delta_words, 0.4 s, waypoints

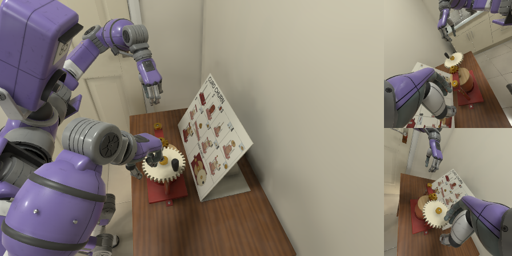R -116 458 353, 0 100 0, 53 0 85, 33, tips 15 23 124, 23 71 125, 6 70 125, -10 40 66. L -152 487 695, 0 100 0, -53 0 85, 33, tips 15 -23 124, 24 -71 125, 6 -71 126, -10 -40 66. Base. Camera 740, 0 68 74, 100 0 0

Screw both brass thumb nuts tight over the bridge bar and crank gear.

done
